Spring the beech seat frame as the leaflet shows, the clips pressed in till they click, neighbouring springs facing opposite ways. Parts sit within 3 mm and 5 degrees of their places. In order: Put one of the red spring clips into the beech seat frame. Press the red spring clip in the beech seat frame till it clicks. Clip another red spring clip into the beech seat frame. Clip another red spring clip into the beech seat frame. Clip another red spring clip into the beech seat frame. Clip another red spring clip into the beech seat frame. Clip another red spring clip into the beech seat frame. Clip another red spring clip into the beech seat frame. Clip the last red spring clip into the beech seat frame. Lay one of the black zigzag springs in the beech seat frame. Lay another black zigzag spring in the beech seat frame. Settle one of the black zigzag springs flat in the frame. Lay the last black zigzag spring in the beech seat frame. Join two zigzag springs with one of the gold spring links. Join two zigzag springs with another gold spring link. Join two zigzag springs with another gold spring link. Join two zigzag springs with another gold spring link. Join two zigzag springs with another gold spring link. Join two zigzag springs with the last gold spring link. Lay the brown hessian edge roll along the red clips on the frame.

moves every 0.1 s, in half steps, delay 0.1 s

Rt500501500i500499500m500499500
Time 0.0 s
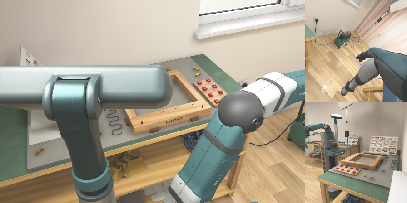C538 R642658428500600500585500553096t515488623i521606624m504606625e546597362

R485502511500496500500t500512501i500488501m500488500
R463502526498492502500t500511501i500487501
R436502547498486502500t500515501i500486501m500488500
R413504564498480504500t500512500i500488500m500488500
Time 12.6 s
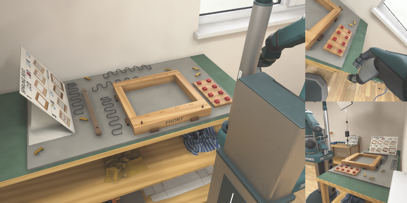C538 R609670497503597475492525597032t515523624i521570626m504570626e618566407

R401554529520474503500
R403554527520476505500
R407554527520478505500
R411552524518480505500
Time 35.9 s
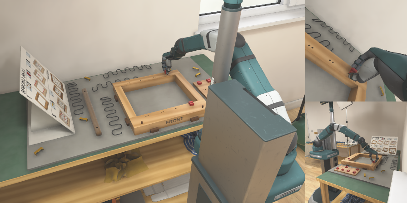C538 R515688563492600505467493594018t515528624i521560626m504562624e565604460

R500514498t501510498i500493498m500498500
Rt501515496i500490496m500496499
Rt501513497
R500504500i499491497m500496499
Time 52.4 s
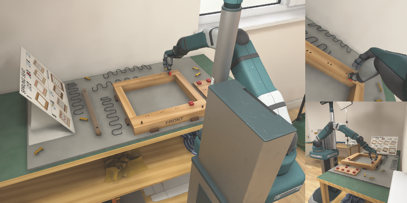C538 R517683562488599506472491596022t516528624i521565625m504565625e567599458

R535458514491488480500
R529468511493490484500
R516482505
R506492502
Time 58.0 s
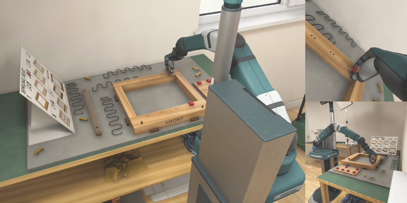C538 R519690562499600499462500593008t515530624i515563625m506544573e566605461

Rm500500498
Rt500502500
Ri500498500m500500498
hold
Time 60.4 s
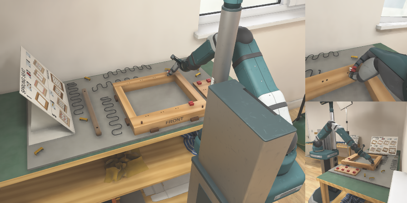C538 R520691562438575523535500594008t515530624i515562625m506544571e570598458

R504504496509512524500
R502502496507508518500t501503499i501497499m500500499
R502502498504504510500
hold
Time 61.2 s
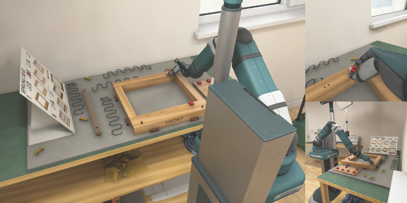C538 R521691561429562534543500591008t516530624i516562625m506544570e569599458

R500498500t501511497i501490497m500500497
R500492500m500500497
R500486500t501511497m500500497
R500482500m500500497
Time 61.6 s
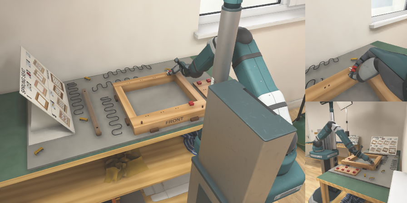C538 R520690561429562533542500591006t516531624i515561625m506544567e570599458

R500482500m500500497
R500488500
Rm500501498
hold
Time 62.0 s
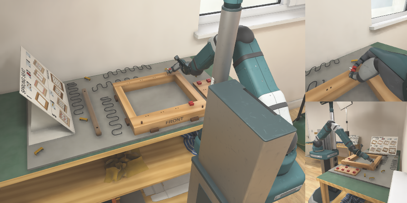C538 R520687561429562533542500591007t516531624i515561625m507545563e570597457

hold
B496500500
B486500499
B471500498
B457500497
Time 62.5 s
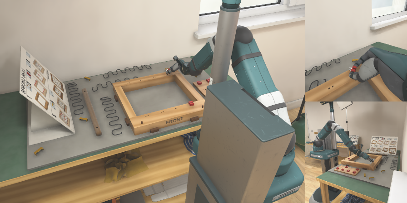C538 R518687560429562534543500590007t516531624i515561625m507545563e568597456

B446500496
B439500495
B437500495
B440500495
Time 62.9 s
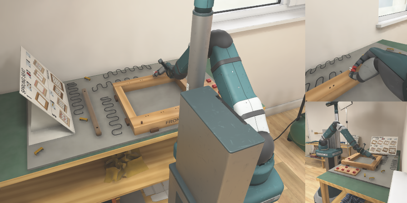C538 R498687552430562534543500590007t516531624i515561625m507545563e550597449

B448500496
B459500496
B473500498
hold
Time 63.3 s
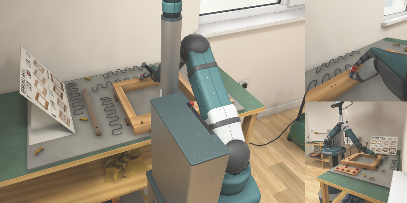C538 R482687546430562535545499590007t516531624i515561625m507545563e530597441

hold
hold
hold
hold
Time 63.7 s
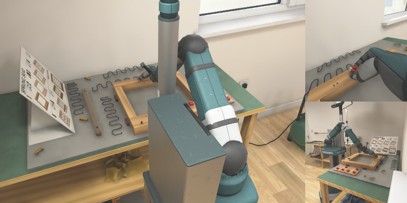C538 R481687546430562535545500589007t516531624i515561625m507545563e528597440

hold
R504498498500500498500
R522492491505496488500
R547486484511490473500
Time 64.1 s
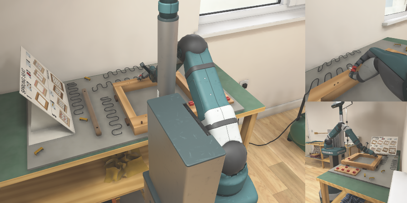C538 R481687545431563535544499590007t516531624i515561625m507545563e528597440

R575478476516486459500
R591474469519482447500
R602476465519480439500
R608482461519480435500
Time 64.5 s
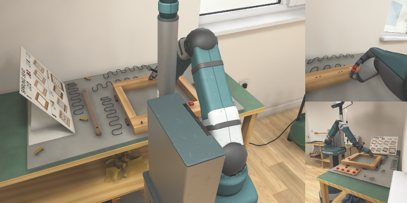C538 R498684540449578537530476592007t516531624i515561625m507545563e534590435

R610490460517480433500
R610496460517480433500
R610500462515480431500
R612500462513482431500
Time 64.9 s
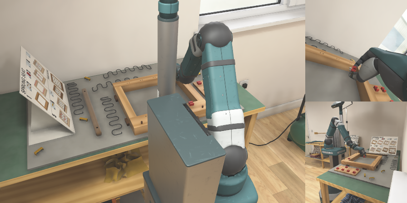C538 R521682532483589542501457590007t516531624i515561625m507545563e542582428

R612500462509482431500
R612502462507484430500
R612506462505484430500
R614510462505486430500
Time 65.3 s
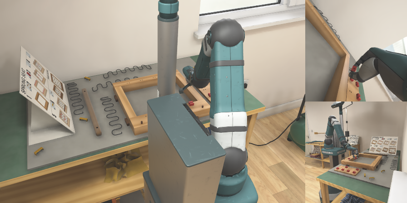C538 R545682524520585548468459586007t516531624i515561625m507545563e548578422

R612524462503486430500
R610538462499488432500
R600550467497490438500
R589554472497492446500
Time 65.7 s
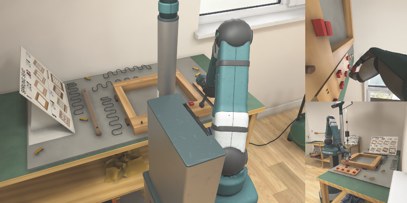C538 R568687517552567553445479581007t516531624i515561625m507545563e553578422

R569546477496494458500t500510497i502490497
R549532484497496472500
R528516491497498486500
R512506495500500494500
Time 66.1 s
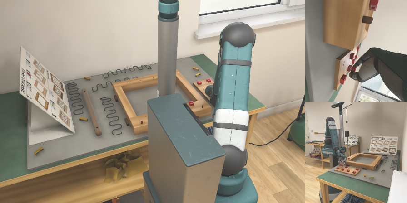C538 R580695513566552554439497579007t515531624i516561625m507545563e559583429

R504500500
hold
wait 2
R500502500500502502500
R500506500502502504500
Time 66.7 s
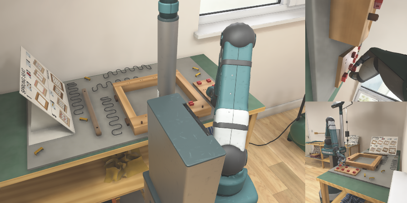C538 R581695513567551554439497579007t515531624i516561625m507545563e559584430

R502510500504502504500
R502510500
R502510500502502504500
R500510500502502504500
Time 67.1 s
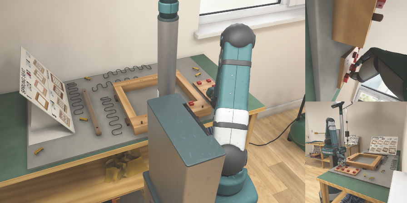C538 R581697513566552554440495580007t515531624i516561625m507545563e560586431

hold
hold
hold
Rt501508498i501492498
Rt500503499i500497499
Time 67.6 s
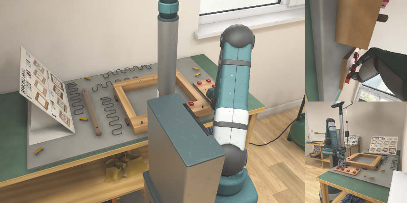C538 R581698513566553554440493580007t515531624i516561625m507545563e560587433

Rt500499500i500501500
Rt500497500i500503500
Rt500495500i500505500
Rt500490500i500510500m500498503
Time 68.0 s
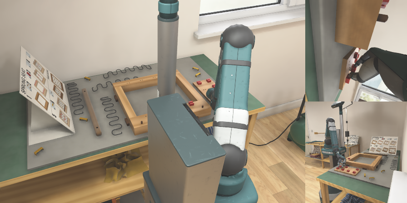C538 R581698513566553554440493580010t515529624i516564625m507545563e560587433

Rt500493500i499508500m500498507
Rm500499509
hold
Rm500501504
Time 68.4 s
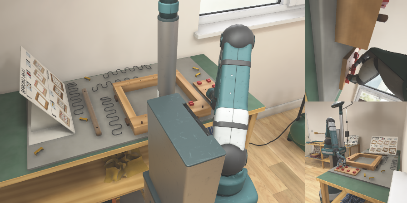C538 R581698513566553554440493580021t515522624i515572625m507543569e560587433

hold
Rm500500502
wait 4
R492492492
R485484487500498502500
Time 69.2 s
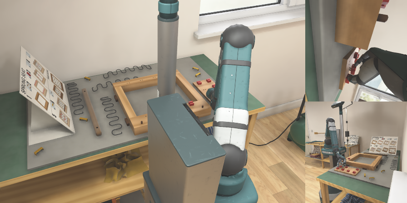C538 R581698513566553554440493580022t515521624i515573625m507543574e560587433

R485478485498502510500
R492478490495506518500
R500478498490514531500
R508476504486522541500
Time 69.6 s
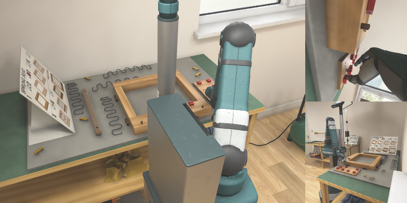C538 R579695511563557552442490581022t515521624i515573625m507543574e559583428

R514472507484530549500
R518470507483536555500
R518470507483540555500
R518470509483544555500
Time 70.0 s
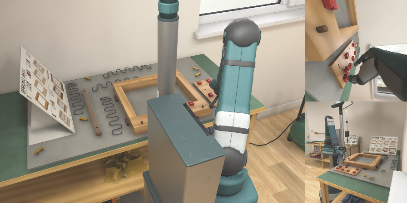C538 R580690511549581534464484592022t515521624i515573625m507543574e559577420

R520472509483546553500
R520474507482546549500
R518476505484546545500
R518478505486542539500
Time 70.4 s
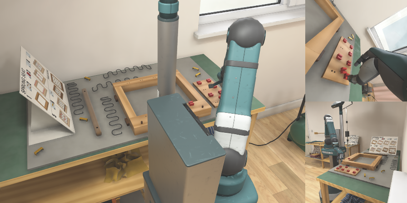C538 R583686512522597511500488599022t515521624i515573625m507543574e560575416

R514482505489534529500
R510488503493524520500
R506494500497514510500
R504498500
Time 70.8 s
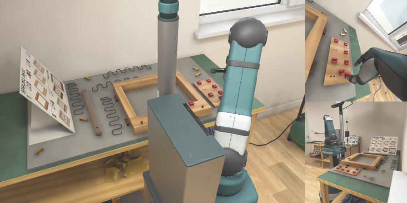C538 R585682512501600501526499597022t515521624i515573625m507543574e561576416

hold
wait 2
Rt500499501i500501501
Rt500492502i501510502m499499510
Rt500480502i502520502m498512533
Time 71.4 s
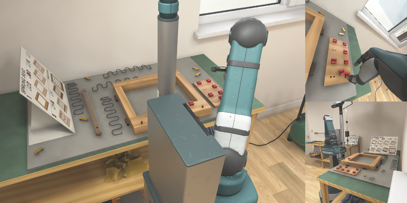C538 R585682512500600500528500596025t515520625i515575627m506543576e561576416

Rt501475500i504527499m497542548
Rt501474497i502522496m498556540
Rt500483497i504514497
Ri503507498m500525503
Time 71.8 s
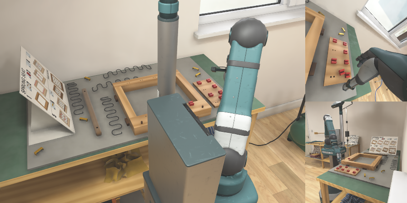C538 R585682512500600500528500596084t516494625i518600626m504586625e561576416

Rm500514500
hold
hold
hold
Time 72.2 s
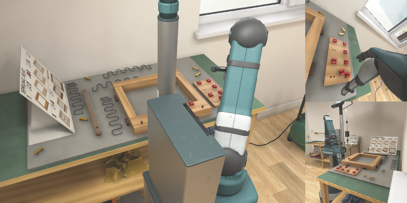C538 R585682512500600500528500596096t515488623i521606624m504606626e561576416

B502500499
B510500497
B522500494
B535500491
B546500489
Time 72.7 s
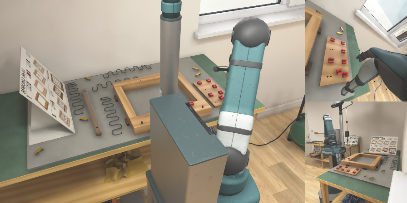C538 R590682513500600500529500596096t515488623i521606624m504606626e565576417

B555499487
B561499484
B566499483
B569499483
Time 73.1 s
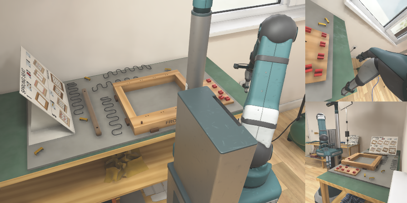C538 R616682518500600500533500594096t515488623i521606624m504606626e587576423

B571499483
B569499483
B564499483
B558499485
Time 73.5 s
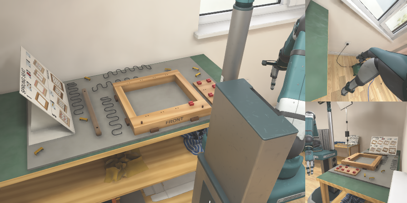C538 R650682524500600500537500593096t515488623i521606624m504606626e616576430

B550499488
B540500490
B529500493
B516500496
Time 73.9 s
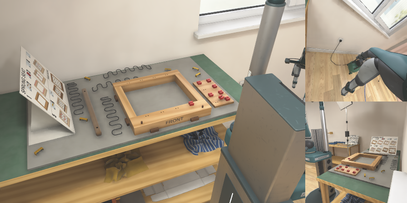C538 R675682526500600500541500591096t515488623i521606624m504606626e638576434

B507500501
B508500513
B516500529
R502502502 B526501546
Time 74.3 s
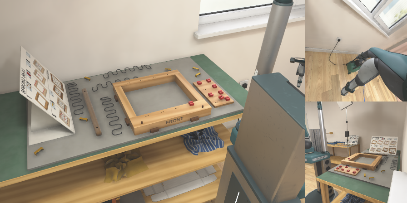C538 R679682528500600500540500592096t515488623i521606624m504606626e643576436

B534502560
B539502570
R500500500 B541503573
B542503574
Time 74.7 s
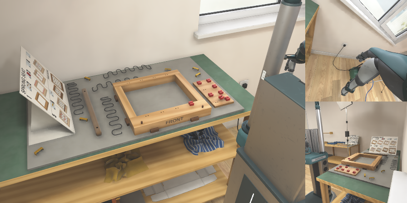C538 R670682541500600500526500597096t515488623i521606624m504606626e648576444

B540503569
B535502560
B528501548
B519501533
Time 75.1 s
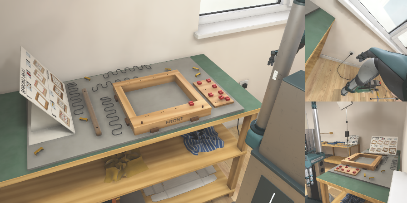C538 R655682554500600500506500600096t515488623i521606624m504606626e653576455

R500498498 B509501517
hold
R502498498
R502500500
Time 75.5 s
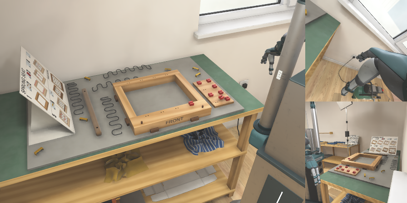C538 R650682558500600500500500600096t515488623i521606624m504606626e654576459

hold
hold
hold
R477502485500494500500t500514501i500491501m501491499 B500500500
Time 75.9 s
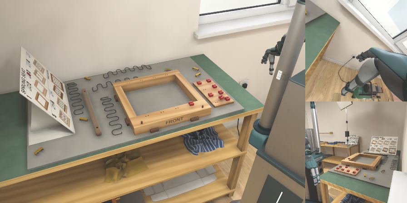C538 R651682558500600500500500600096t515488623i521606624m504606626e654576459

R450504468500490500500t500516501i500488501m501488499
R426504452500484500500t500515501i500486501
R411506442500480500500t500512500i500488500m500488500
R403508439500476500500t500513500i500488500m500487500
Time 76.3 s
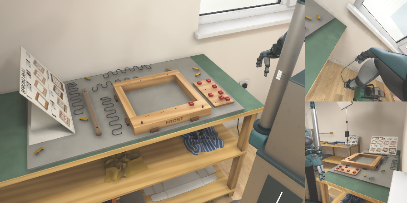C538 R640683551500600500492500600075t515504624i521592625m504595625e652574456

R399508437500476500500t500513500i500489500m500488500
R399508437498476500500t500512500i500489500m500488500
R397508435498476500500t500510500i500488500m500488500
R397508435500474500500t500503500i500493500m500492500
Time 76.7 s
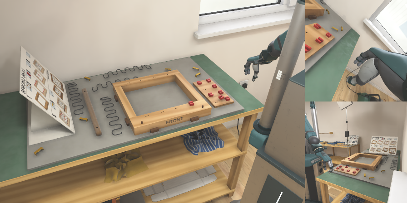C538 R621684538501600500475500597046t515518625i521578626m504579625e648572449

R397508435500474500500t501505499i500495499m500498500
R395508435500472500500t500502500i500497500m500496500
R395508435498472500500t501507499i500494499m500497500
R399508435498474500500t500501500i500499500
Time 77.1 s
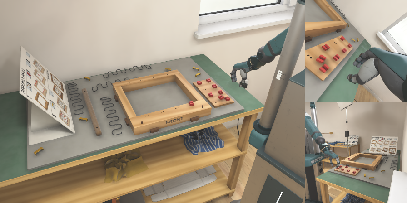C538 R601686526501600501456500590034t515523624i521571625m504573625e643571445

R405508439498476502500t500507498i500495499m500498499
R419506450500480502500t499498500i500502500m500499500
R440504463500484502500
R465502478i500503501
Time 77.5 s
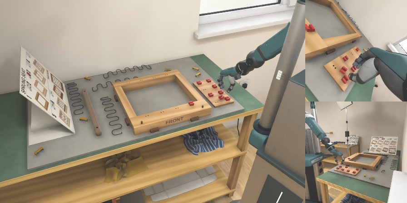C538 R585687515501600501443500582028t515527623i521568625m505570625e638571443

hold
hold
hold
hold
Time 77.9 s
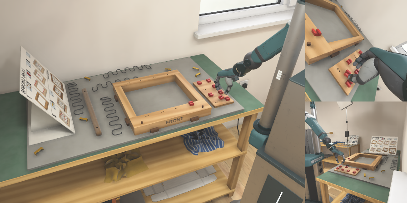C538 R582688514500600500441500581032t515524624i521571626m505570625e637571443

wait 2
R498518500
R498536498498502502500
R500544498
R500538500
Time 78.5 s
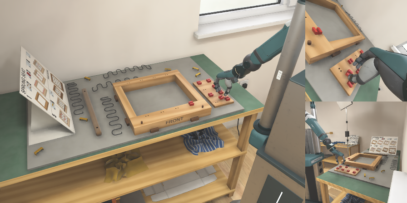C538 R581691513500600500441500581032t515524624i521571626m505570625e635572445

R502522500
R500508500
hold
hold
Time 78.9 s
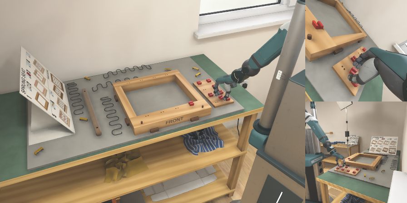C538 R581696513499600500442500581032t515524624i521571626m505570625e633574448

hold
Rt500504501i500494500m500496501
hold
Ri500494500m500495500
Rt500505500i500495500m500495500
Rt500505499i500497499m500497499
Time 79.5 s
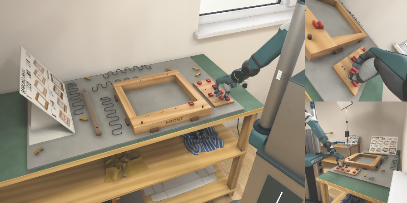C538 R581696513499600500442500581024t515527625i521565626m505566626e633574448

Rt500503500i500498500m500497500
Rt501505499i500496499m500498499
Rt501509498i500493499m500497499
Rt501511497i500492498m500496499
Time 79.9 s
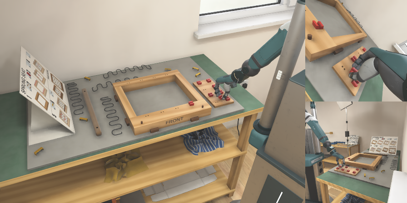C538 R581696513499600500442500581018t515530625i521563626m505563626e633574448

Rt501508497i500494498m500497499
R500490500t500507498
R500472500t500505499i500496499m500498499
R498452508500502500500t500505499
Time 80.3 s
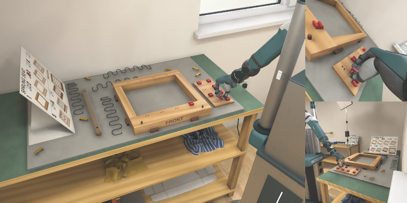C538 R581696513500600500442500581016t515531624i521561625m505562625e633574448

R493436520t501506498
R482444547500504500500t501506499
R470468578500504500500t500505499i499497499m500499500
R461490602500506500500
